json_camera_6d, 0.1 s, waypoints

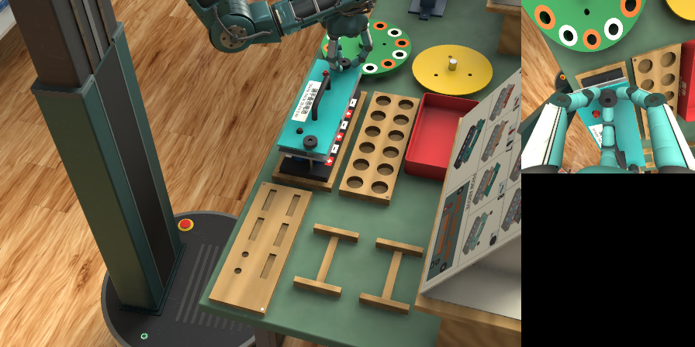R 185 -251 1556, 8 67 74, 40 66 -64, 27, tips 0 -22 153, 20 11 152, -18 10 153. Base. Camera 1114, -8 -67 -74
{"arm": {"position": [0.185, -0.251, 1.556], "rotation": [0.914, -0.343, 0.217, 0.398, 0.657, -0.640], "gripper": 0.027, "thumb": [0.000, -0.022, 0.153], "index": [0.020, 0.011, 0.152], "middle": [-0.018, 0.010, 0.153]}, "base": [0.000, 0.000, 0.000]}

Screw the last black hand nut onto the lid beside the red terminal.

{"arm": {"position": [0.186, -0.251, 1.556], "rotation": [0.994, -0.110, -0.003, 0.079, 0.732, -0.676], "gripper": 0.011, "thumb": [0.000, -0.016, 0.150], "index": [0.011, 0.006, 0.148], "middle": [-0.009, 0.005, 0.148]}, "base": [0.000, 0.000, 0.000]}
